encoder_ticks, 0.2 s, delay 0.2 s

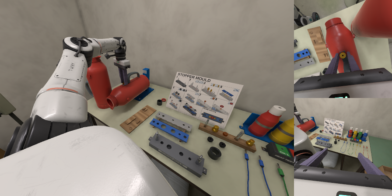R joints 121 125 -36 128 -30 100 4, 165 -332 458, 71 46 -53, 52 -85 -4, 128. L joints -38 114 17 42 -61 89 153, 378 715 220, 0 0 -100, -15 99 0, 34. Torso joints 340. Base. Head 54 35. Camera 122 71 546, 48 66 -57, 81 -59 0
3420,3473,1634,3499,1703,3182,2095,128,1611,3344,2246,2531,1359,3057,3783,34,340,0,0,2048,2663,2447

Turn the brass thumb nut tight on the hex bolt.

3422,3475,1632,3501,1703,3181,2094,128,1590,3344,2268,2516,1357,3066,3923,0,341,0,0,2048,2661,2447
